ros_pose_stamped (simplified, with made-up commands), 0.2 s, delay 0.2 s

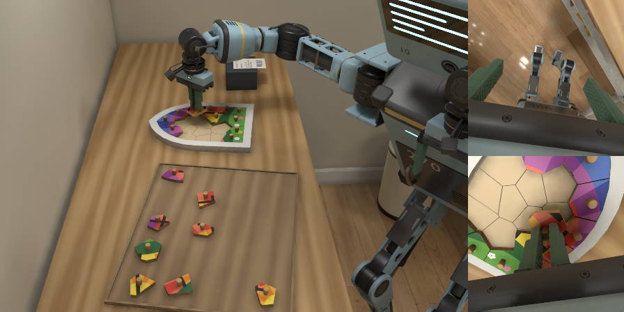R 320 -717 74, 1 1 -100, 18 -98 0, 11. L 350 107 289, 0 0 -100, 0 -100 0, 110. Base. Camera 1142 413 915, -52 -61 -60, -75 66 -1
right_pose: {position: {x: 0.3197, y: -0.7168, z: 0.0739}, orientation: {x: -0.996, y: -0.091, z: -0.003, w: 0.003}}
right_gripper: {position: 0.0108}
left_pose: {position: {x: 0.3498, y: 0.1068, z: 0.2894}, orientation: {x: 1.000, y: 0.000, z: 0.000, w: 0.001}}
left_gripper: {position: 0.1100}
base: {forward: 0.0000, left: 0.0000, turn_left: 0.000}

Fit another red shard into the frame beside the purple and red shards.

right_pose: {position: {x: 0.3194, y: -0.7315, z: 0.0538}, orientation: {x: -0.995, y: -0.098, z: -0.002, w: -0.002}}
right_gripper: {position: 0.0070}
left_pose: {position: {x: 0.3497, y: 0.1070, z: 0.2893}, orientation: {x: 1.000, y: 0.000, z: 0.000, w: 0.000}}
